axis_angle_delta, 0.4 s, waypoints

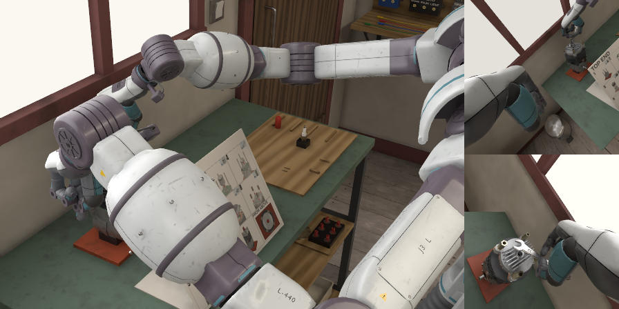R 848 28 293, 9 -17 -98, 95 31 4, 0, tips 24 45 134, 27 69 136, 9 55 86. L 678 474 401, 0 0 -100, -87 50 0, 0, tips 29 -55 100, 26 -61 154, 8 -55 93. Base. Camera 178 1207 1038, 25 -82 -51, -95 -31 3

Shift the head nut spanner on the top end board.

right position: -1.1 0.4 -1.1; rotation: -0.30 0.95 -0.13 0.5; thumb: 0.1 0.6 -0.3; index: 0.1 -0.4 -0.2; middle: 0.0 0.0 0.0
left position: 0.0 0.0 0.0; thumb: 0.0 0.0 0.0; index: 0.0 0.1 0.0; middle: 0.0 0.0 0.0
base: 0.0 0.0 0.0
